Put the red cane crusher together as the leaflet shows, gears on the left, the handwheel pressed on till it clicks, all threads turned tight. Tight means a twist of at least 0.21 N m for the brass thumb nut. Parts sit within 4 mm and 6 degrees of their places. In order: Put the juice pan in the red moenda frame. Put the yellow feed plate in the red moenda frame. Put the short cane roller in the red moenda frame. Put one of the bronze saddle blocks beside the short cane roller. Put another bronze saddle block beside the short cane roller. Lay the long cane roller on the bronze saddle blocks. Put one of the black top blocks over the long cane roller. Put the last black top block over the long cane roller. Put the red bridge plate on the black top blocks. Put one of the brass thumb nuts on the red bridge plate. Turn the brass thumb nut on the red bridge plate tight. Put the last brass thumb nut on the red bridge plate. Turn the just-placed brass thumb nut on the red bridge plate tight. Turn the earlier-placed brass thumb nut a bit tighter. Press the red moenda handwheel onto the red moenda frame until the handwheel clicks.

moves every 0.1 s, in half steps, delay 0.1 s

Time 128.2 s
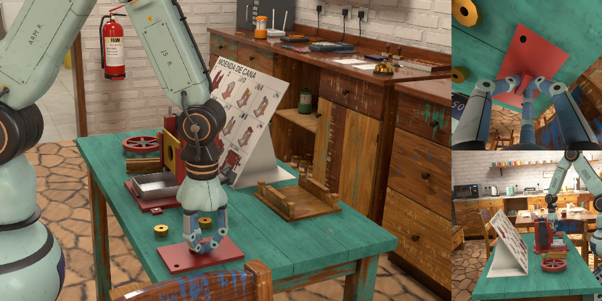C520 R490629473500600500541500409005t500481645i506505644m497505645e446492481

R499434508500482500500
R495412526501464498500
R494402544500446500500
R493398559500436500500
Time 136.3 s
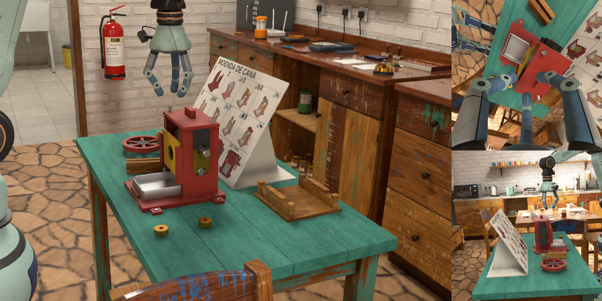C520 R467570550501600500592499540038t500473647i524513647m476514647e410484488

hold
R501502496
R499514477
R500530451
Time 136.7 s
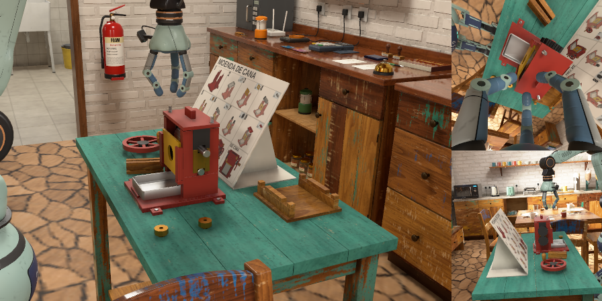C520 R467570549501600500592499540038t500473647i524513647m476514647e410484488

R500542430
R500548418
R501554410499498502500
R500560407
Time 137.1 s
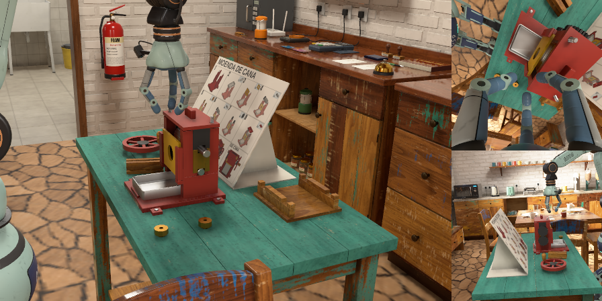C520 R467580533500600501591499540038t500473647i524513647m476514647e405482482

R501564410
R502568414
R502572418498498499500
R501576422
